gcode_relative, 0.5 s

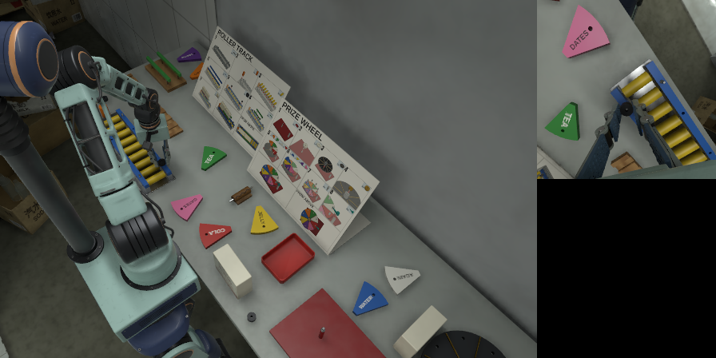R 252 399 75, 0 1 -100, -93 37 0, 25. Base. Camera -43 -543 1223, 37 46 -80, 79 -62 1

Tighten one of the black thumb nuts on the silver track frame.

G91 G1 X1.0 Y0.5 Z-0.1 A-0.2 B0.0 C62.3 S39.6
